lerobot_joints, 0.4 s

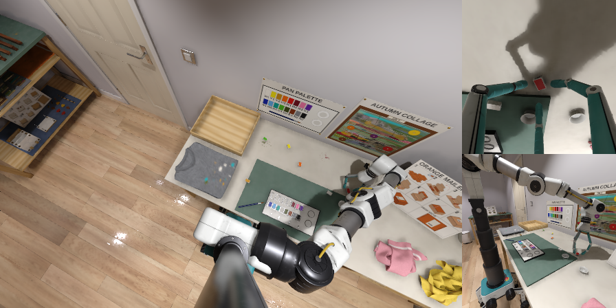R joints 64 35 -141 7 -35 76 -92, 520 -552 830, -29 -2 -96, -44 -88 15, 51, tips 0 -32 199, 28 16 200, -28 16 200. Torso joints 541. Base. Camera 28 12 2039, 33 15 -93, 40 -92 -1
{"j1.pos": 64.0, "j2.pos": 34.5, "j3.pos": -141.2, "j4.pos": 7.2, "j5.pos": -35.5, "j6.pos": 75.7, "j7.pos": -92.5, "grip.pos": 29, "thumb_x.pos": 0.0, "thumb_y.pos": -31.9, "thumb_z.pos": 199.3, "index_x.pos": 28.0, "index_y.pos": 16.3, "index_z.pos": 199.7, "middle_x.pos": -27.5, "middle_y.pos": 16.1, "middle_z.pos": 199.6, "t1.pos": 540.5, "forward.pos": 0.0, "left.pos": 0.0, "turn_left.pos": 0.0}

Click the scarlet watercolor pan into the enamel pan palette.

{"j1.pos": 65.8, "j2.pos": 39.9, "j3.pos": -133.7, "j4.pos": 15.1, "j5.pos": -38.7, "j6.pos": 72.2, "j7.pos": -75.1, "grip.pos": 30, "thumb_x.pos": 0.0, "thumb_y.pos": -31.9, "thumb_z.pos": 199.2, "index_x.pos": 27.9, "index_y.pos": 16.4, "index_z.pos": 199.6, "middle_x.pos": -27.8, "middle_y.pos": 16.3, "middle_z.pos": 199.6, "t1.pos": 540.1, "forward.pos": 0.0, "left.pos": -0.1, "turn_left.pos": 0.0}
